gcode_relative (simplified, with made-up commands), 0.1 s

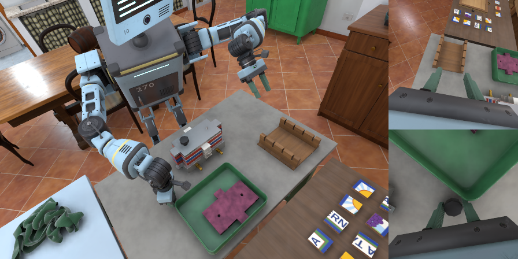R 654 -134 20, 0 0 -100, 93 -38 0, 41. L 499 376 227, 63 16 -76, 25 -97 0, 52. Base. Camera 1068 -92 810, -66 17 -73, 39 91 -14

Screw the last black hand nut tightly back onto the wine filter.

T1 G91 G1 X0.0 Y0.0 Z0.0 A0.0 B0.0 C0.0 S36.2
